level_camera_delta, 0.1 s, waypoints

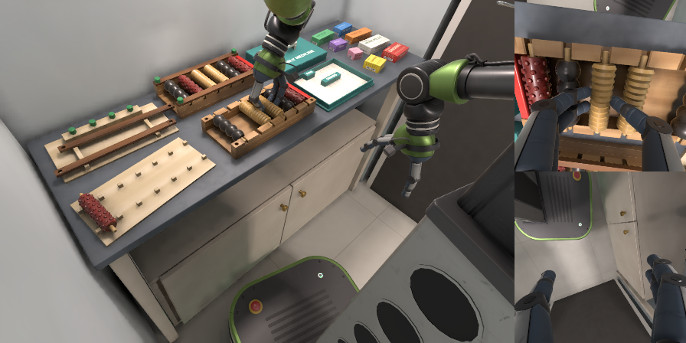R 349 546 492, -11 98 18, -50 -21 84, 126, tips 0 -75 146, 12 74 147, -12 74 147. L 52 498 675, 3 100 3, -73 5 -68, 26, tips 0 22 144, 12 -21 146, -12 -21 146. Base. Camera 1350, 4 76 65, 100 -5 0

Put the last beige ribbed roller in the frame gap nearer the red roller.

R499500500501500501500i500500500m500500500 L500502500500500500506t500503501i500496501m500496501 B500500500
